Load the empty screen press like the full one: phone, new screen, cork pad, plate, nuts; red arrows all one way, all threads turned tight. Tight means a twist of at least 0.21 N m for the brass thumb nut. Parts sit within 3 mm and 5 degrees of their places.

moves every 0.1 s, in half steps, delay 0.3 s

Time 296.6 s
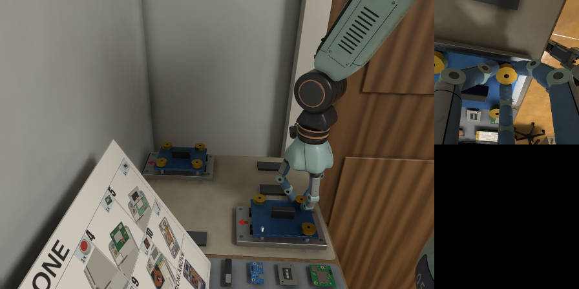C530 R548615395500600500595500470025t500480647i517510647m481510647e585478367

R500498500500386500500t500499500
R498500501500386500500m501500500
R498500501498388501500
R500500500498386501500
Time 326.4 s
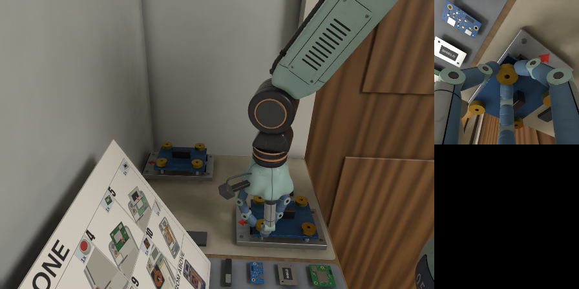C530 R525615374501600499506501600022t500482646i517509646m484510646e575482359

R503498501502610499500
R502500499502608499500
R502500499502608499500
R502498499502600499500
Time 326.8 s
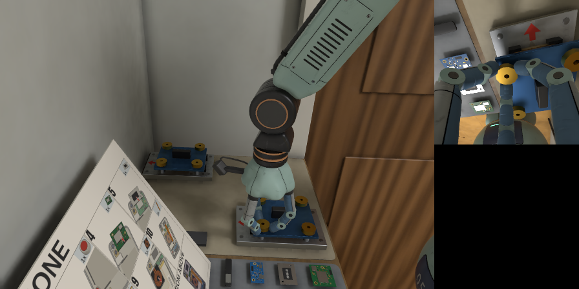C530 R525615374500600500578500563022t500481647i517509646m484509646e575482359

R502498499500562500500
R502500499500522500500i486495493m512491494
hold
hold
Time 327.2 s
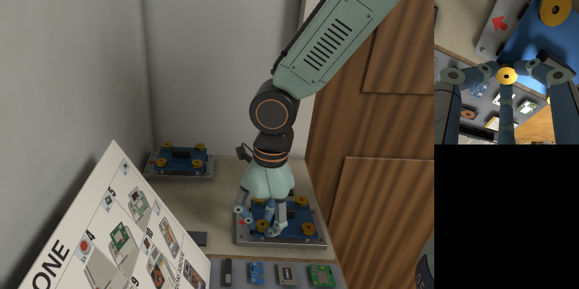C530 R525615374500600500600500493022t500481647i517509646m483509646e575482359

R502500499500494500500t500508496i490496495m509494495
R502500499500484500500t500503499i497498499m503498499
R502498499499464498500t500499500i501500500m499501500
R500496500499442498500t500497500i504501500m498502500
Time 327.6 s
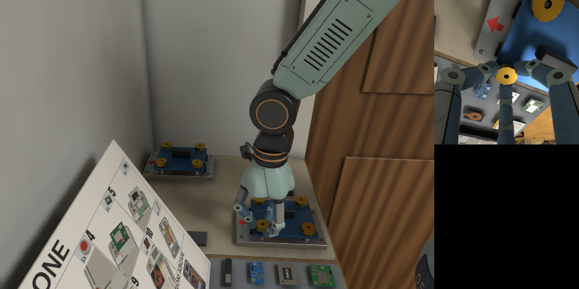C530 R525615374500600500599500489022t500481647i516510646m483509646e575482359

R500494500498416501500t500496500i504502500m497503500
R500494500498396501500
R500496500498390501500m498502500
R500498500498386501500
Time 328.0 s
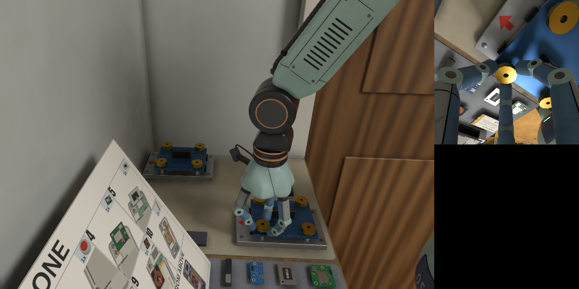C530 R525614374501600500597499523027t500478647i518511646m481509647e575482359

R501500502498388501500i501500500m499501500
R500500500498386501500
R500500500500386500500
R500500500500386500500
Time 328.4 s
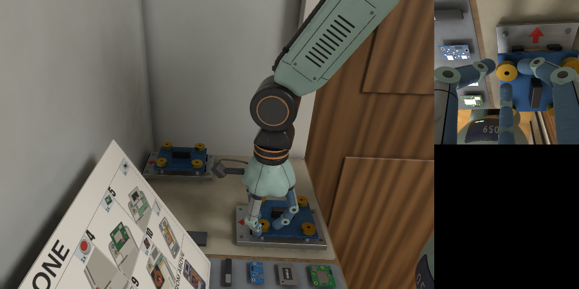C530 R525613374500600500547500588032t500475647i521512647m479512647e576481359

R500502500498386501500
R500500500497386499500
R500500500499386498500
R498500501498386501500
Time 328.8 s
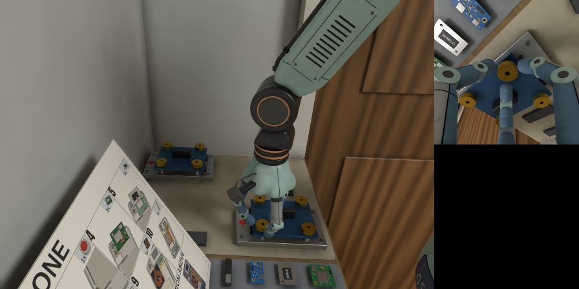C530 R525613374500600500464500593033t500475647i521512647m478512647e576481359

R500500500498386501500
R500500500498386501500
R500500500498386501500
R500500500500386500500
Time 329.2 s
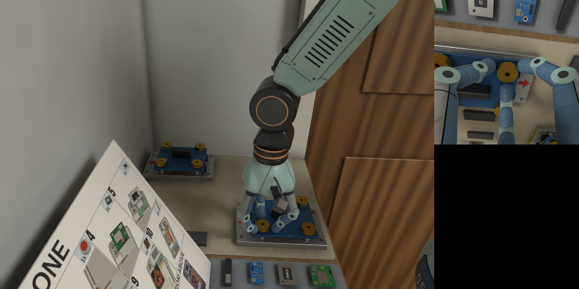C530 R525613374500600500406500533033t500475647i521512647m478512647e576481359

R500500500500388500500
R500500500498386501500
R500500500498388501500
R500500500500386500500
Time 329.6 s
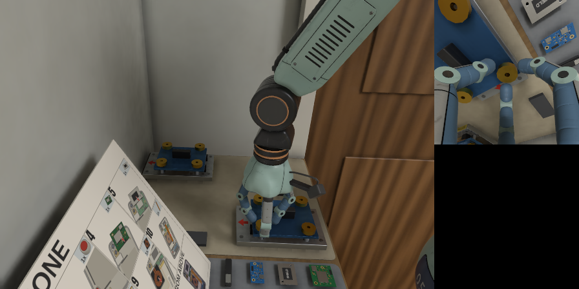C530 R525613374500600500414500449033t500475647i521512647m478512647e576481359

R500500500500384500500
R500500500498386501500
R500502500498388501500
R500502500500386500500
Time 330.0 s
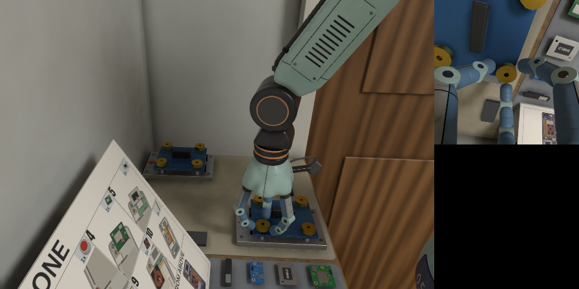C530 R525613374500600500483500401033t500475647i521512647m478512647e576481359

R500502500500386500500
R500502500498396501500
R500502500498434501500
R500502500500476500500
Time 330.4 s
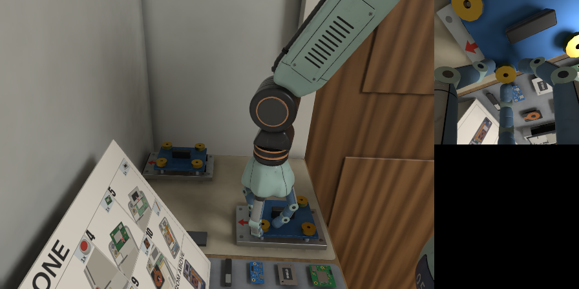C530 R525614374500600500564500423033t500475647i521512647m478512647e575481359

R500500500
hold
Rt500506500i496498500m505498500
R500500500500502500500
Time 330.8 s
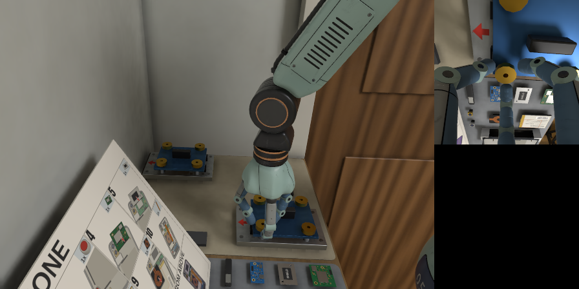C530 R525614374500600500589500454033t500475647i521512647m478512647e575482359

R500500500500504500500t500506500i496498500m505498500
R500500500500508500500t500501499i495498500m505497500
R500500500500514500500t500500499i496498500m500499500
R500500500500526500500t500505498i497499499m503498498
R498500501501542502500t500510497i493496496m508495496
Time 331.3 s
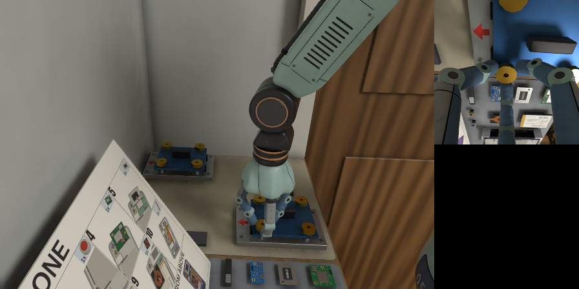C530 R525614374500600500588500453025t500480648i518510647m482511647e575482359

R498502501501566502500t500511496i490495494m511493494
R500500500502588499500
R502500499501604497500m509492495
R500500500500610500500t500510496i489494494m511491494
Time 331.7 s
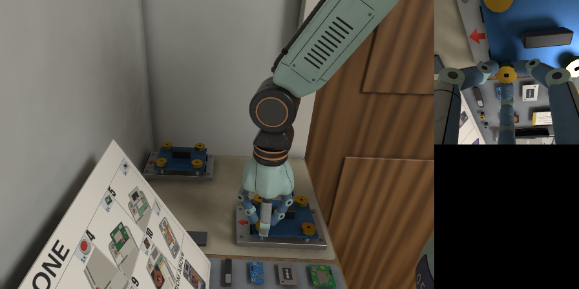C530 R525614374500600500577500436023t500481647i517509647m483511647e575481359

R500500500500616500500t500511496i487494494m512490494
R500500500500618500500t500512495i486493493m513490493
R500500500502618499500
R500500500502618499500
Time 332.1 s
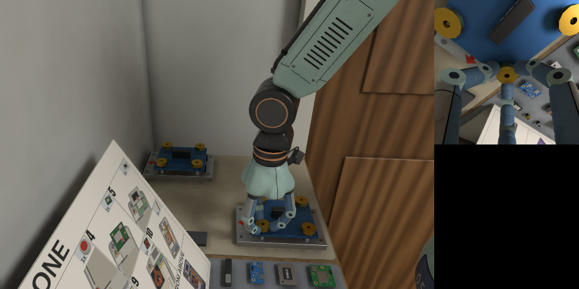C530 R525614374500600500513500401022t500481647i517509646m484511646e575482359

R500500500500616500500
R500500500500616500500
R500500500500616500500
R500500500500618500500
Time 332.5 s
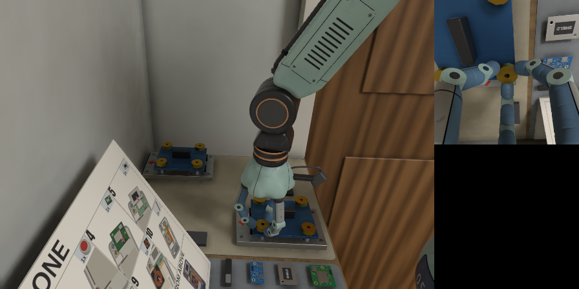C530 R525614374500600500431500428022t500482647i517509646m484511647e575482359

R500500500502618499500
R500500500502618499500
R498500501501618502500
R501500502501618502500
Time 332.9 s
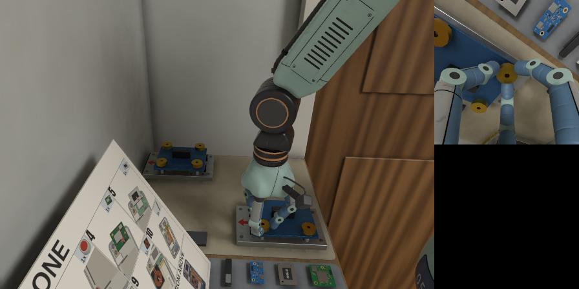C530 R525614374500600500400500508022t500482647i517509646m484511647e575482359

R501500502500616500500
R501500502500616500500
R501500502502616499500
R500500500502616499500
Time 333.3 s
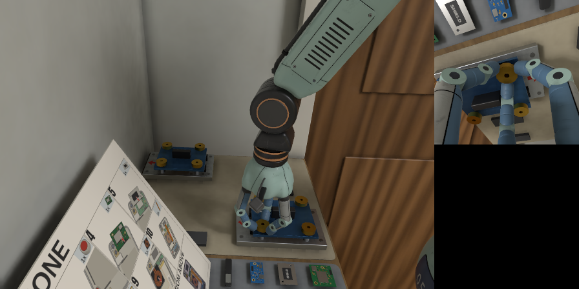C530 R525614374500600500443500582022t500482647i517509646m484510646e575482359

R500500500500616500500
R501500502500618500500
R501500502502618499500
R500500500502618499500
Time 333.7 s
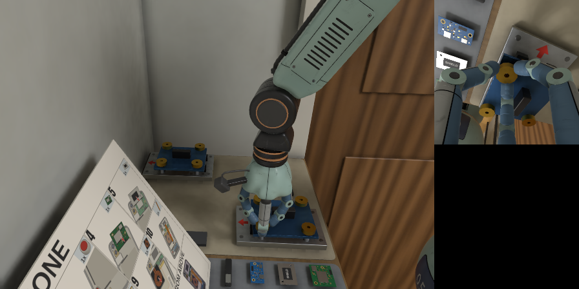C530 R525614374500600500527500596022t500481647i517509646m484510646e575482359

R500500500502616499500
R501500502502608499500
R500500500500568500500i486494493m513489493
hold
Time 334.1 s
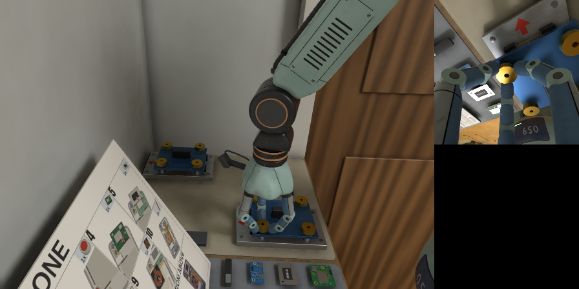C530 R525614374500600500592500539022t500481647i517509646m484510647e575482359

hold
hold
R500500500500494500500t500506498i493496497m507495497
R500500500500486500500t500499500i500499500m501500500
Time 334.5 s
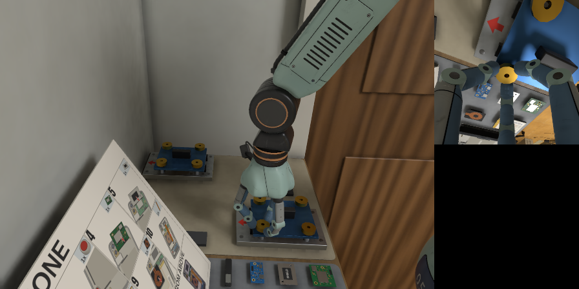C530 R525614374500600500599500488022t500482647i516510646m483510647e575482359

R502498499500466500500t500498500i502501500m498501500
R500498500500442500500t500496500i504502500m497502500
R500498500500416500500t500495499i505502499m496503499
R500496500500398500500t500495499i505502500
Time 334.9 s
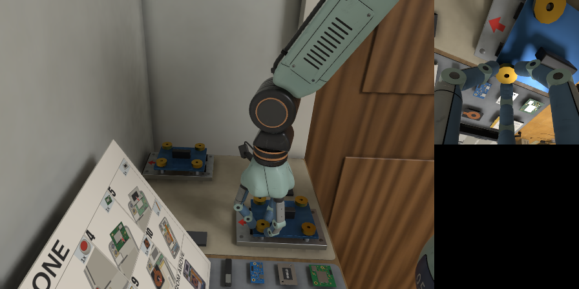C530 R525614374500600500600500493023t500481647i516510646m482510647e575482359

R500496500500390500500t500498500i502501501
R500500500500386500500i500500501
R500500500498388501500
R500500500498386501500
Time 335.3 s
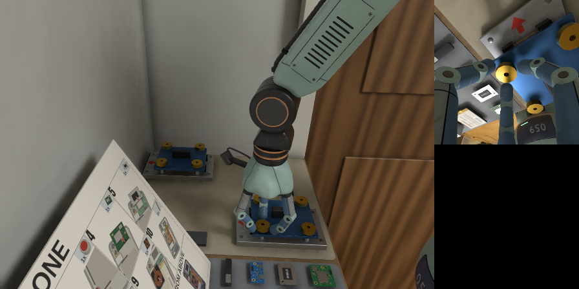C530 R525614374500600500586500551033t500475647i521513646m479512647e575481359

R501500502500386500500
R500500500500388500500
R500500500499388498500
R500500500499388498500
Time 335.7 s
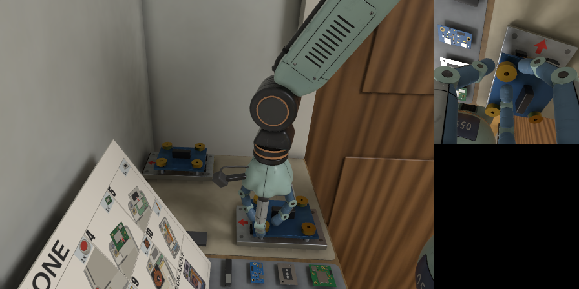C530 R525613374499600500517500599035t500475647i521513647m478513646e576481359

R500500500498386501500
R500500500498386501500
R500500500500384500500
R500500500500388500500
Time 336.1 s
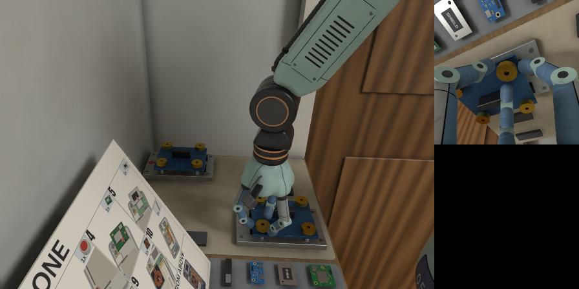C530 R525613374500600500437500577034t500475647i521513647m478513646e575481359

R500500500500386500500
R500500500499386498500
R500500500499388498500
R500500500498388501500
